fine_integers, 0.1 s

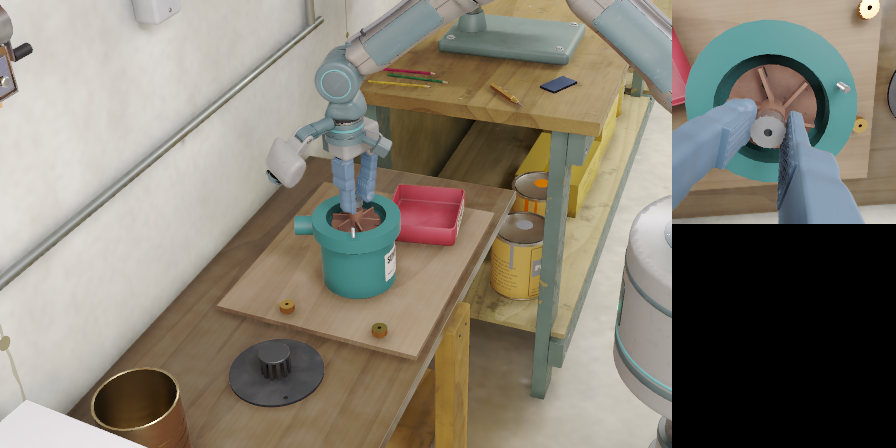R 626 162 183, 0 0 -100, 29 96 0, 24. Base. Camera -58 1294 1017, 45 -70 -55, -86 -50 -6
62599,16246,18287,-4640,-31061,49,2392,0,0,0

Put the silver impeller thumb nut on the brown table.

61985,16332,18351,3005,-31174,36,0,-1,-2,-1
